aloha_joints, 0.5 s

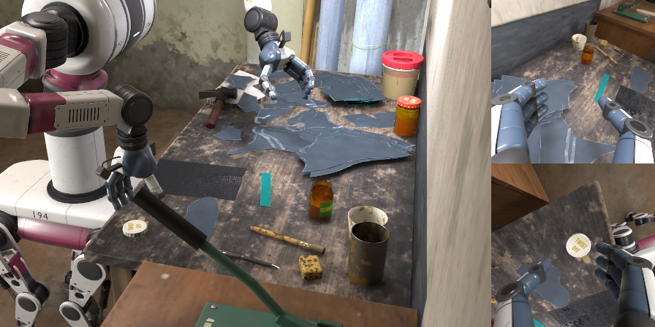R joints 98 88 84 141 75 79 74, 384 -348 69, 0 0 -100, -94 33 0, 71, tips 0 -45 145, 23 42 147, 0 44 146, -23 43 147. L joints 151 35 25 122 140 -14 -120, 625 97 187, 51 -64 -57, -78 -62 0, 79, tips 0 49 145, 23 -48 147, 0 -47 147, -23 -48 147. Torso joints 104. Camera 883 -1345 771, -22 85 -48, 97 26 1
[2.636, 0.613, 0.438, 2.137, 2.447, -0.250, -2.086, 0.63, 0.000, 0.049, 0.145, 0.023, -0.048, 0.147, 0.000, -0.047, 0.147, -0.023, -0.048, 0.147, 1.713, 1.534, 1.472, 2.464, 1.316, 1.383, 1.291, 0.56, 0.000, -0.045, 0.145, 0.023, 0.042, 0.147, 0.000, 0.044, 0.146, -0.023, 0.043, 0.147, 0.104]

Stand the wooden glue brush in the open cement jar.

[2.636, 0.613, 0.438, 2.137, 2.448, -0.250, -2.085, 0.63, 0.000, 0.050, 0.145, 0.023, -0.048, 0.147, 0.000, -0.048, 0.147, -0.023, -0.048, 0.147, 1.721, 1.529, 1.477, 2.461, 1.329, 1.393, 1.290, 0.80, 0.000, -0.064, 0.147, 0.023, 0.080, 0.142, 0.000, 0.064, 0.148, -0.023, 0.082, 0.141, 0.104]
